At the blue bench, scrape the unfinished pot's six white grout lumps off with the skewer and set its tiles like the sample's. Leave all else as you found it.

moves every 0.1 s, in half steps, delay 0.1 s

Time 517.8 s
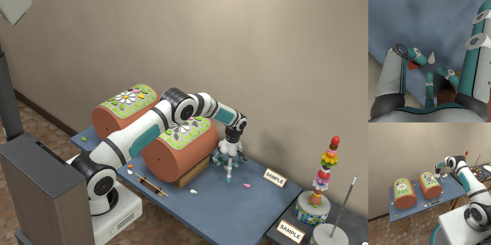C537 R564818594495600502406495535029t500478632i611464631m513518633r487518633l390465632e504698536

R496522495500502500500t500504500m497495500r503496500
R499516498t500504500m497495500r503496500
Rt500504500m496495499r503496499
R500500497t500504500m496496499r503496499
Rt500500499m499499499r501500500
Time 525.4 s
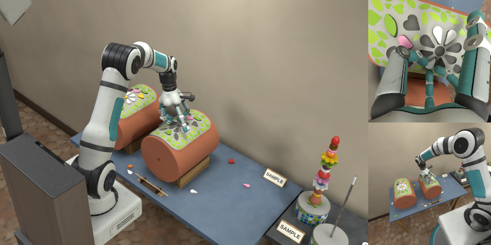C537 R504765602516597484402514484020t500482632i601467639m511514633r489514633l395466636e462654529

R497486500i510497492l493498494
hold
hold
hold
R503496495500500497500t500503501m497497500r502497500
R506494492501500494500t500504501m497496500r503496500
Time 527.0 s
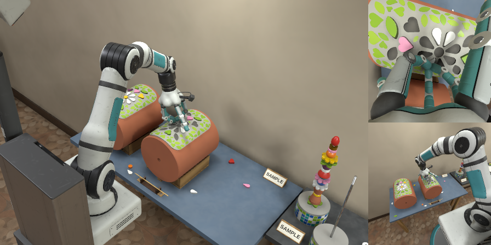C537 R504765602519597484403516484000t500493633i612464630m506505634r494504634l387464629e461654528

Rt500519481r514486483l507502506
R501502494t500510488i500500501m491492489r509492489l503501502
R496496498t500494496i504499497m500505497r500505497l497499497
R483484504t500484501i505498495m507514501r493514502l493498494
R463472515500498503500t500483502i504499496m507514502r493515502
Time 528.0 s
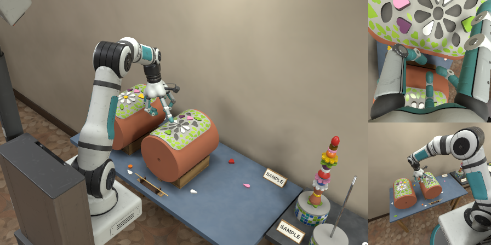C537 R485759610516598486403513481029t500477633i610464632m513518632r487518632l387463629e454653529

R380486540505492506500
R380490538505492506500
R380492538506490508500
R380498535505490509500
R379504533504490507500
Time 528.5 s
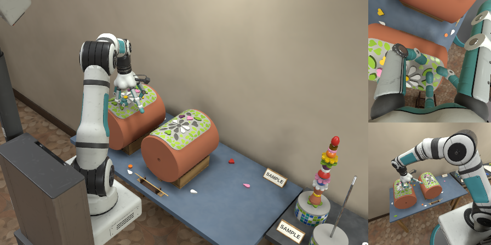C537 R452756621512599491404509473030t500477633i611464631m514518632r486518633l387463629e443655533

R379510533505488506500
R379518530506486508500
R383530528506486508500
R385542528505486509500
R393558527504484507500
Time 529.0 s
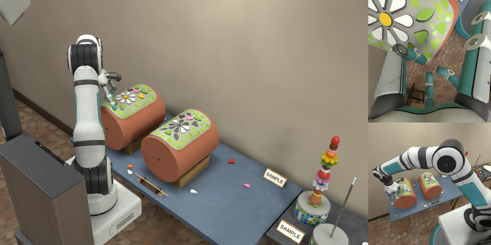C537 R419761631507600496407504462030t500477633i611464631m514518632r486518633l387463629e432661539

R402570527505480506500
R412582526506476508500
R420588526508474509500
R428596526509474508500
R435600525511476509500
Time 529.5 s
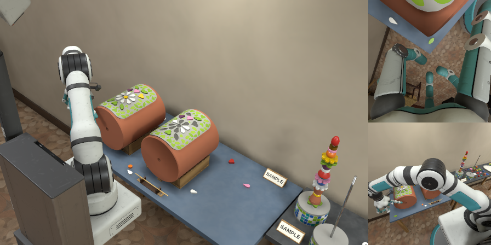C537 R393781638501600500416500445030t500477633i611464631m514518632r486518633l387463629e420676549

R445604525509482511500
R457604523510490512500
R472592516509500514500
R485570510506506513500
R494542505505506509500
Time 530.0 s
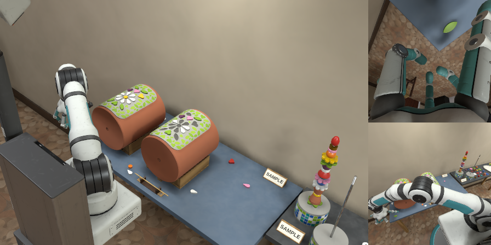C537 R378808645491599507424497435030t500477633i611464631m514518632r486518633l387463629e414695557

R498520501
R502506499501502502500
R502500499
hold
hold
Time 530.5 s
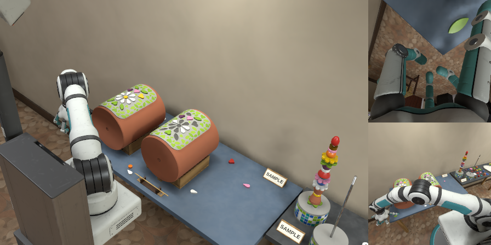C537 R377815646487599509422495437030t500477633i611464631m514518632r486518633l387463629e414699558

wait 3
R502502496
R503508497
R503514497
R500514497
R500512497
R499508498
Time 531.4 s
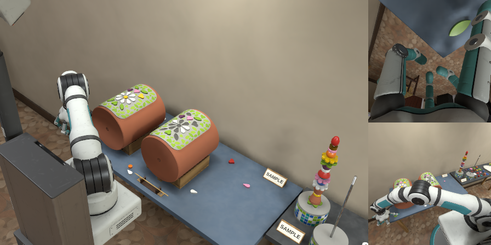C537 R378818646487599509422495437030t500477633i611464631m514518632r486518633l387463629e414701559

R496502501
R491498505
R483498511
R477498516
R474498519
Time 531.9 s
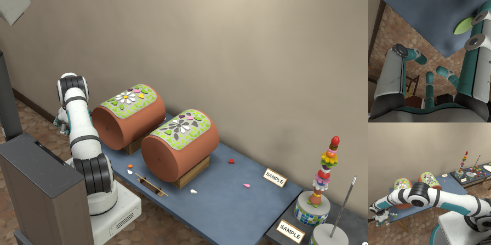C537 R376819648487599509422495437030t500477633i611464631m514518632r486518633l387463629e413704560

R474498519
R480496514
R491496508
R500492500
R505486493
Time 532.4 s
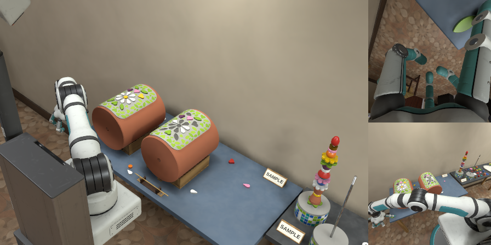C537 R370819653487599508422495437030t500477633i611464631m514518632r486518633l387463629e411713560

R508478491
R509476489
R508480491
R505484493
hold
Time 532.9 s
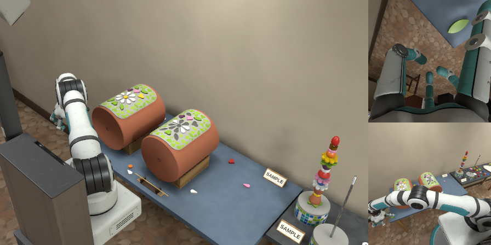C537 R372815651487599509422495437030t500477633i611464631m514518632r486518633l387463629e412707560

hold
hold
hold
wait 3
R500498497500504500500t500498500m501502500r499502500
R502498496498510501500
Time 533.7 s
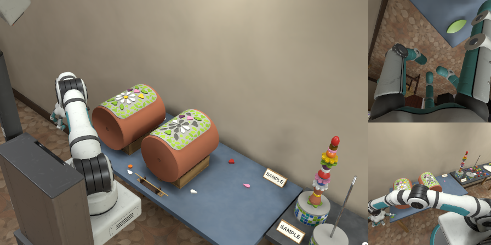C537 R372814651487599509422495438030t500477633i611464631m514518632r486518633l387463629e412706560

R502498493497524503500
R504498492494538502500
R502498490491556505500
R504500489490570506500
R505500488490578506500
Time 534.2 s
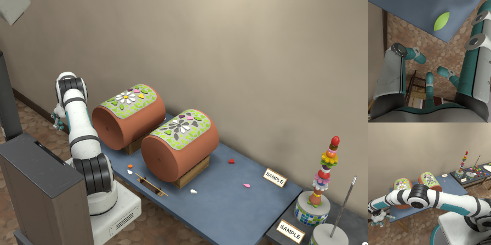C537 R373814650487599508406490469034t500475633i611464631m515520632r485520633l387463629e412705559

R504500486488580505500
R504498486487580506500
R505498488487580506500
R505500488488580505500
R505500488490580503500
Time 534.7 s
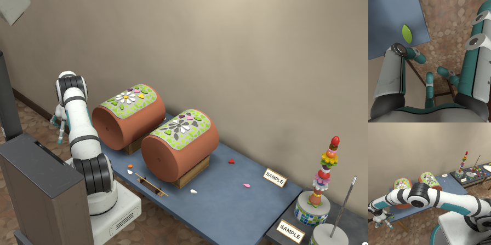C537 R374815647487599506410486542034t500475633i611464631m515520632r485520633l387463629e413703559

R507500486490580503500
R508500485487580503500
R510500487487580503500
R513500487488580502500
R517500489490580501500
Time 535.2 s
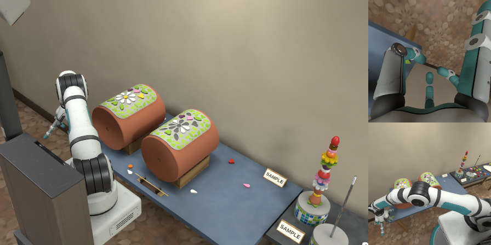C537 R376816644489599504464492593034t500475633i611464631m515520632r485520633l387463629e413701559

R521500488490580501500
R530498486490580498500
R538496486491578495500
R544494487491576492500
R544496487492572491500
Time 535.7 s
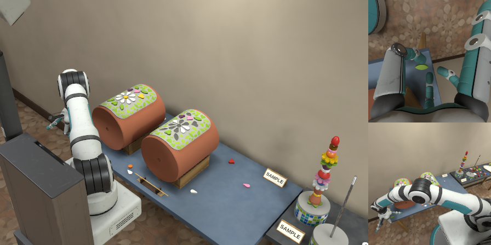C537 R384816641493600502536501593034t500475633i611464631m515520632r485520633l387463629e415698558

R538496489495558491500
R529496491496542493500
R518494493499526496500
R509496495500512497500
hold
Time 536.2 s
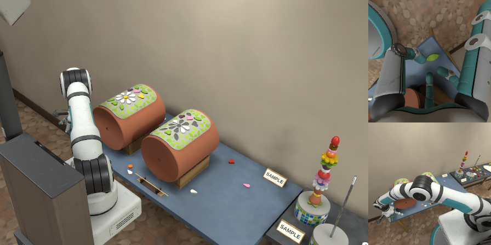C537 R392815639500600500571500571034t500475633i611464631m515520632r485520633l387463629e417695558

R500498497500502500500
hold
hold
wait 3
R493508504500496500500t500504500i502499498m498497500r502497500
R488518510500494500500t500505500m497496500r503496500
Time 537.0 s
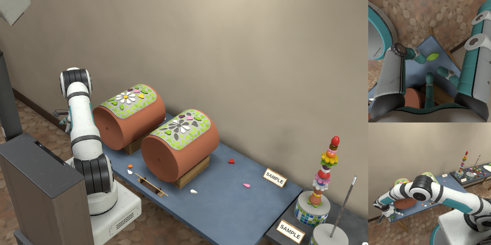C537 R392815639500600500571500570034t500475633i611464631m515520632r485520633l387463629e417695558

R489526509t500505500
R493526504502498499500t500505500m497496500r503496500
R496522498t500504500m497496500r503496500
R499514498t500505500m497496500r503496500
Rt500505500m497496500r503496500
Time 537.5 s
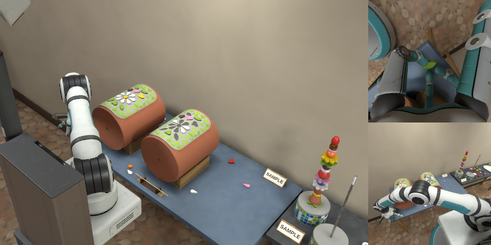C537 R390822641500600500569500572021t500482633i611464631m511515633r489515633l387463629e416702560

R500500497t500505500m497496500r503496500
Rt500500499m500499500r500499500
Rt500502498i500500499m499498498r501498498l501500501
R500500497t500503496i498501502m498497496r502497496l504501503
Ri497501503m498498497l505502505
